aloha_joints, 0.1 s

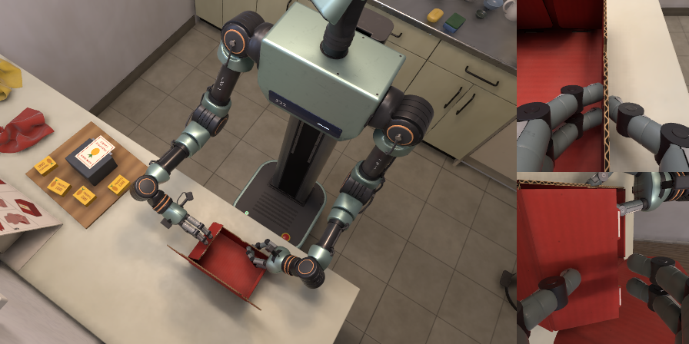R joints 16 8 82 70 -94 -84, 506 -87 133, 2 88 -47, 1 47 88, 38, tips 0 -28 145, 12 28 147, -12 28 147. L joints 2 1 89 53 -91 -3, 432 57 47, 0 -80 -61, -100 4 -5, 0, tips 0 8 144, 12 -6 146, -12 -5 146. Torso joints 783. Base. Camera 715 147 1244, -40 -17 -90, -53 84 8
[0.042, 0.013, 1.552, 0.931, -1.581, -0.045, 0.00, 0.000, 0.008, 0.144, 0.012, -0.006, 0.146, -0.012, -0.005, 0.146, 0.272, 0.143, 1.425, 1.220, -1.633, -1.462, 0.30, 0.000, -0.028, 0.145, 0.012, 0.028, 0.147, -0.012, 0.028, 0.147, 0.783, 0.000, 0.000, 0.000]

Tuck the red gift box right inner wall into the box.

[0.044, 0.013, 1.544, 0.931, -1.581, -0.047, 0.00, 0.000, -0.012, 0.133, 0.012, 0.012, 0.137, -0.012, 0.011, 0.137, 0.278, 0.265, 1.371, 1.341, -1.641, -1.513, 0.30, 0.000, -0.027, 0.145, 0.012, 0.028, 0.147, -0.012, 0.028, 0.146, 0.782, 0.000, 0.000, 0.001]
